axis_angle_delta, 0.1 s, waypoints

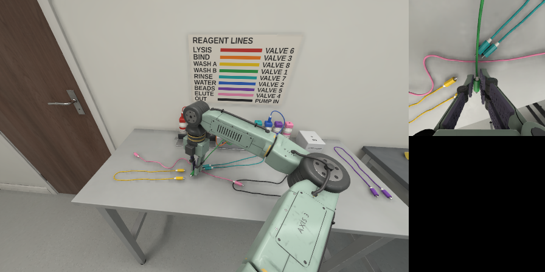R 670 87 892, -6 4 -100, -47 -88 -1, 13. Base. Head 6 36. Camera 243 9 1364, 81 8 -58, 10 -100 0

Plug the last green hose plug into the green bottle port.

position: 0.0 0.0 2.7; rotation: -0.78 -0.04 0.63 0.4; gripper: 0.0
base: 0.0 0.0 0.0
head: 0.0 0.1
